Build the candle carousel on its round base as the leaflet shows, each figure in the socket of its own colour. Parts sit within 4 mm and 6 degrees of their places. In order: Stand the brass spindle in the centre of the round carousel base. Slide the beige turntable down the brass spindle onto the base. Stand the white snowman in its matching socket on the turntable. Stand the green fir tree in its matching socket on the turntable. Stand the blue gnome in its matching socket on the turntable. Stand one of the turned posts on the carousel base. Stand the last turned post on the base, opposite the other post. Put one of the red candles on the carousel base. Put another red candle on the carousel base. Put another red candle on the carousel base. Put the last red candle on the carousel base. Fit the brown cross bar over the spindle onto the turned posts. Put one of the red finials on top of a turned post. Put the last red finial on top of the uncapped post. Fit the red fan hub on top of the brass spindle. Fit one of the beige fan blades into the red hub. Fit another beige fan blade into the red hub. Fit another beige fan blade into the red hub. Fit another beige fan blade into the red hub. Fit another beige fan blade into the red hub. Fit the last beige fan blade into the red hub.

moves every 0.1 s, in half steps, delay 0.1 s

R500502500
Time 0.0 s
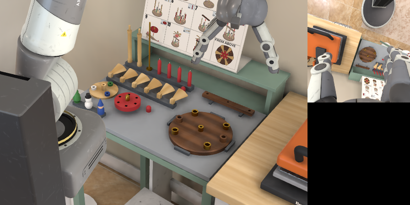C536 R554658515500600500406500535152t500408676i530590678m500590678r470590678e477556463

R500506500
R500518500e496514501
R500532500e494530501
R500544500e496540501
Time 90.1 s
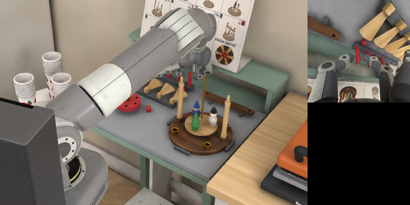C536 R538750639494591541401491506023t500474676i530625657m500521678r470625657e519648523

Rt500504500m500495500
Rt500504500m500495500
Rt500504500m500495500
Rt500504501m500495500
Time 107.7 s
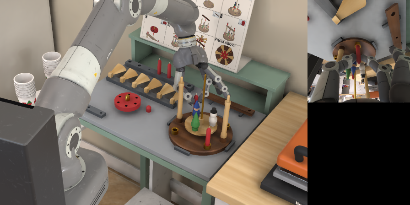C536 R541746597519591463595492529009t500482676i530596675m500514678r470598676e482641547

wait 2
Rt500504499m500494498
R500504500t500501500m500499500
Rt500498500m500501500
R500502498t500497500m500503500
R500494498t500496500m500504500
R500484500t500492500i500508496m500509500r500508496
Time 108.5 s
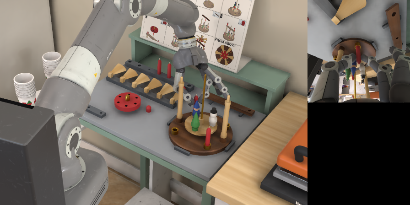C536 R541747597519591463595492529012t500480676i530596675m500516678r470598676e482641547

R500470500t500487500i500518490m500514500r500516491
R498464500t500489500i500518490r500516490
R497472505500494500500i500519488r500511492
R494484509500488500500i500513491r500505496
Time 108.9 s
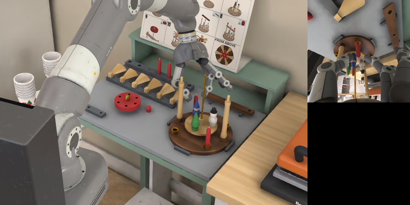C536 R541742597519591464595492529031t500471676i530607669m500526678r470609670e481638545

R489492515500482500500i500508493r500507494
R485494517500474500500i500503497
R482496520500468500500i500502498
R482496522500466498500i500503497
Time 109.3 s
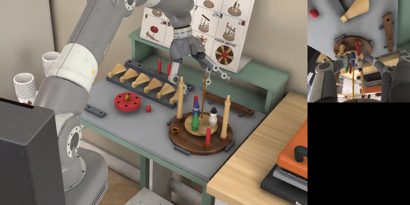C536 R539738600524591467590492542041t500467676i530621661m500531678r470613667e478634545

R482496522500464498500r500507495
R482496522500464500500i500505496r500514488
R481498518500464500500i500503497r500513489
R483500516500464500500r500508492
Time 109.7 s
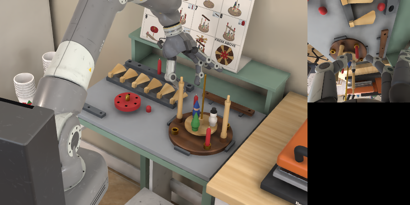C536 R535736605532591474576492565041t500467676i530620661m500531678r470617664e474630544

R483498518500464500500i500505496r500503497
R483498518500466500500i500503497
R485500517500466500500e498474482
R485502517500464500500i500505496
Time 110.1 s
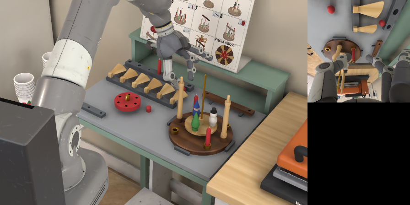C536 R531736609538591484555492583041t500467676i530621660m500531678r470625657e471625541

R487500519502464500500i500503497
R487502519502464500500
R489502518500464500500i500505496
R490502520500464500500i500503497
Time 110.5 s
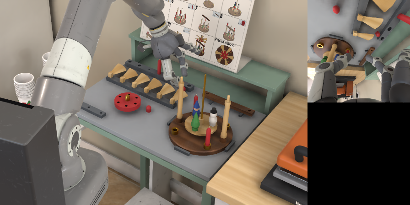C536 R528736613541591494533491594041t500467676i530620661m500531678r470625657e471621538

R490502520500464500500
R490502522500464500500i500505496
R492502522502464500500i500505496
R494504522502464500500
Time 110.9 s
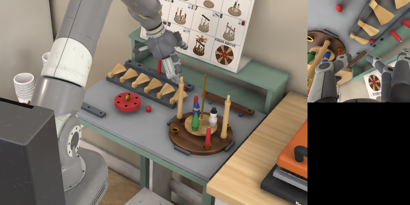C536 R526736618541591505505492600041t500467676i530619662m500531678r470625657e472619536

R492504522500464502500i500503497
R495504524500466502500
R496504523500466500500
R495506524500464500500i500501499
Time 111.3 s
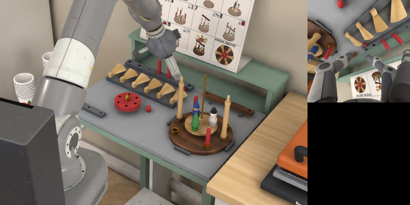C536 R524736624537591518474492596041t500467676i530624658m500531678r470625657e476617534

R495506525502464500500
R497506525502464502500
R497506525500464502500
R497504527500464500500
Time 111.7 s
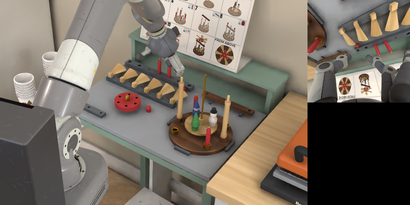C536 R523737629532591526452492587041t500467676i530624657m500531678r470625657e482618532

R497506527502464500500
R497506525502464502500
R499506527500464502500
R499506527500464502500
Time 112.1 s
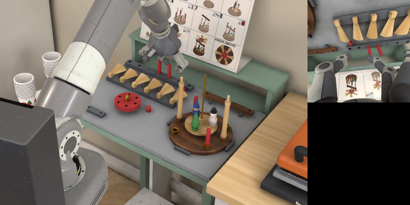C536 R522738635524591534429492570041t500467676i530624657m500531678r470625657e490622531

R497508527500464502500
R499508527502464500500
R500508529502464500500
R498508529500464502500
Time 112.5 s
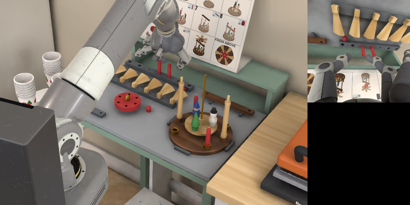C536 R521739642512591540411492545041t500467676i530624657m500531678r470625657e499629530

R498510529500464502500
R499510527500466500500
R498510523502472500500
R500510518502478500500
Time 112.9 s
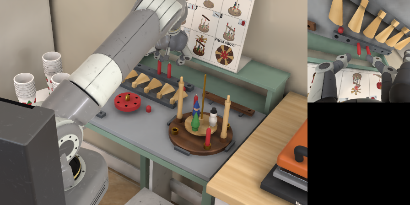C536 R520740648500591541402492519041t500467676i530624657m500531678r470625657e507639531

R500510512500484500500
R500508508500490502500
R499506504
hold
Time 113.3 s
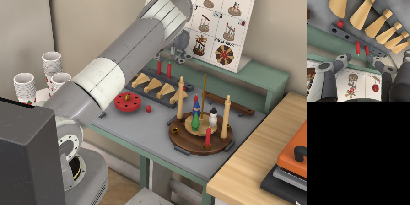C536 R520742651495591541401492507041t500467676i530624657m500531678r470625657e509645532

hold
hold
hold
R498514500t500506500m500494500
R498528500
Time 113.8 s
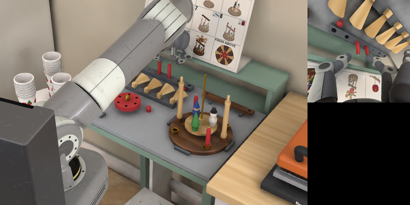C536 R520742651494591541401491506041t500467676i530624657m500531678r470625657e509646532

R498534500t500506500m500494500
R500532502t500506500m500494500
R500526500t500506500m500494500
R500518500t500506500m500494500
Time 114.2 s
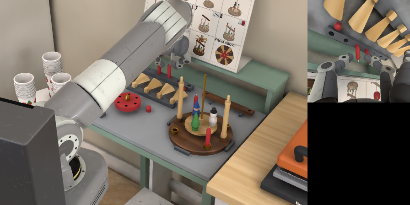C536 R520748652494591541401491506030t500472676i530624657m500525678r470625657e510649533

Rt500506500m500494500
Rt500506500m500494500
Rt500506500m500494500
R500502500t500506500m500494500
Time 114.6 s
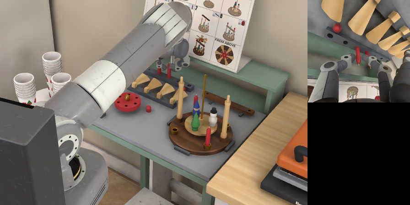C536 R520750652494591541401491506016t500479676i530624657m500518679r470625657e510650534

Rt500502499m500496498
Rt500504498i500497503m500492496r500497503
Rt500506496i500493506m500488494r500493506
Rt500508497m500487495r500493506
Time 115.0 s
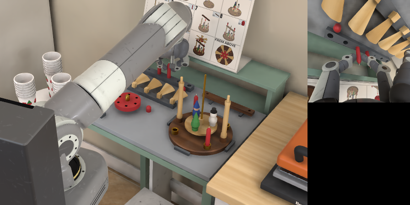C536 R520750652494591541401491506010t500482677i530624657m500516679r470625657e510650533

Rt500508497i500492506r500492506
Ri500492506r500492506
Ri500492506r500492506
Ri500492505r500492505
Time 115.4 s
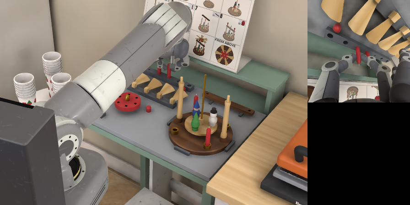C536 R520750652494591541401491506009t500482676i530615665m500514678r470615665e510650534

R500500500i500492505r500492505
R500492500i500492505r500492505
R500482498i500492505r500492505
R499472494500502500500i500493504r500492504
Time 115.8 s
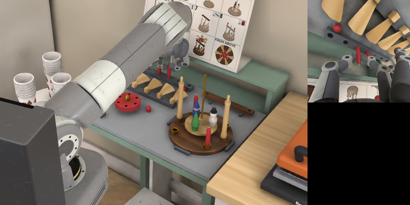C536 R520750652494591541401491506009t500482676i530605671m500514678r470605671e510649533

R496464489500504500500
R490464471500512500500
R484466452500522500500r500496501
R481470435500530500500e477408458
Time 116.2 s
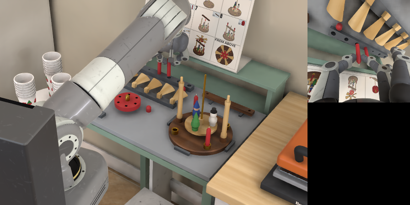C536 R519742648496591542401491511009t500482676i530599675m500514678r470597675e509641530

R479476425500536500500e463404458
R478484421500536500500
R476488421498536498500
R478494421498538498500
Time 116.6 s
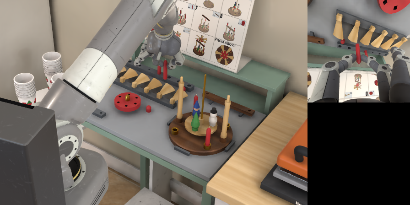C536 R515736633507590542407491535009t500482676i530599675m500514678r470594676e501621521

R480498420498538500500
R483502418498536500500
R487504417500536500500
R493506416500538500500
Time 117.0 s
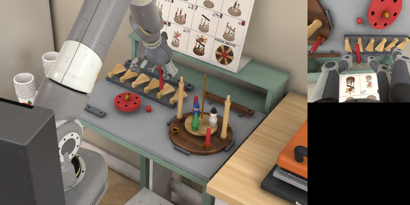C536 R512735617518590539419491557009t500482676i530599675m500514678r470594676e485606517

R499508414498538500500
R509510414498538500500
R519512413498536500500
R527514413498536500500
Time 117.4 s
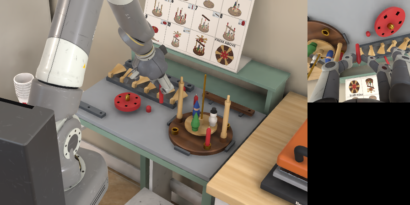C536 R512736595528590532441490580009t500482676i530599675m500514678r470594676e470599514

R532514416498536500500
R532514428498530500500
R529514443500524498500
R521516461500516498500
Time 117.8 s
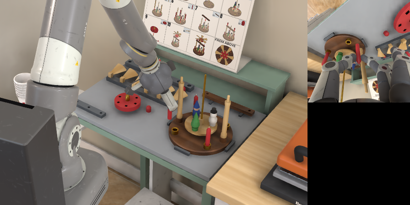C536 R518738579534591525461490592009t500482676i530599675m500514678r470594676e464596513

R511514482498508500500
R504510491498504500500
hold
hold
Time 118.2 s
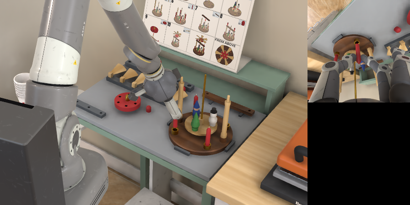C536 R523741571537591521471490595009t500482676i530599675m500514678r470594676e463597514

hold
R502504500
hold
hold
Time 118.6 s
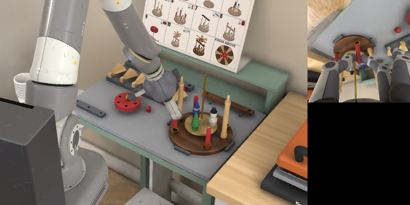C536 R522741571537591521471490595009t500482676i530599675m500514678r470594676e463597514

hold
R500508500
R500512500500500502500
R500514500
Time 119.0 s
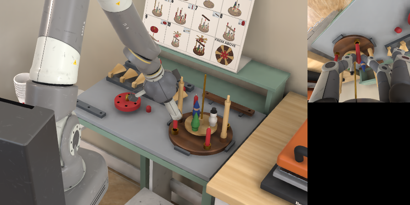C536 R522742571537591521471490595009t500482676i530599675m500514678r470594676e463597515

R502514500
R498516500
R498518500
R500518498
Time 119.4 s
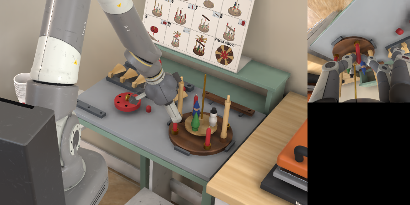C536 R523744572536591521471490595009t500482676i530599675m500514678r470594676e463599517

R500516500
hold
hold
hold
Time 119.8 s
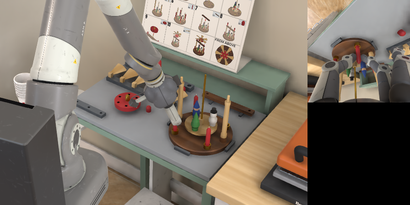C536 R523747572536591521471490595009t500482676i530599675m500514678r470594676e462601520

R500504498t500504499m500494498
R500506500t500501500m500499500
R498506500t500498500m500501500
Rt500497500m500503500
R500496498t500496500m500504500
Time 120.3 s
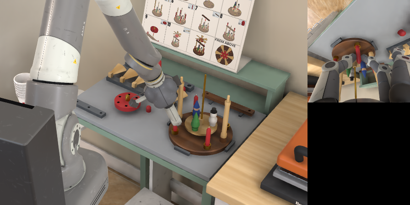C536 R523747572536591521471490595010t500481676i530599675m500515678r470594676e462601520

R500484500t500492500i500507496m500509500r500509496
R500468500t500487500i500515491m500514500r500519490
R498460502t500489500i500516490
R490460512498496500500t500493500i500515490r500516489
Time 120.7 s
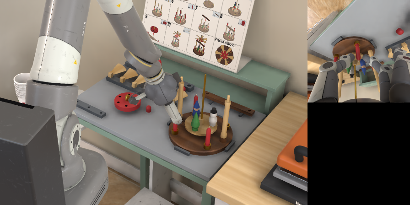C536 R523743572536591521471490595027t500474676i530605672m500524678r470602672e463598516

R481466528498492502500i500512491r500513490
R472474553498486502500i500509492r500511492
R466480572498480502500
R462490585496476503500i500504496r500503497
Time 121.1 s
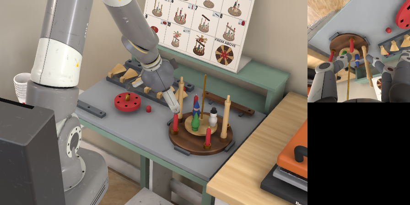C536 R520735576535591522467490594041t500467676i530621661m500531678r470619661e466595509

R466498595498474502500i500505496
R475504599499472504500r500501499
R483508599499472504500r500503497
R491510600499472504500r500503497
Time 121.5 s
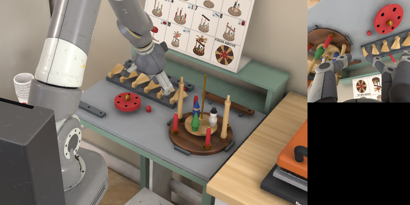C536 R511733598528593526448492585041t500467676i530623658m500531678r470620661e472599515

R496514601499470504500r500505496
R500514602499470504500r500503497
R504514601500470502500
R506516601500470502500r500504496
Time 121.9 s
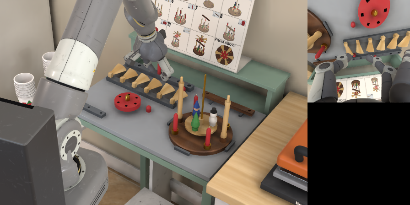C536 R509735621519594529430492571041t500467676i530625657m500531678r470621660e482611524

R508518600498470502500r500503497
R509518596498472502500
R508518592498474502500
R506516580500478502500r500503497
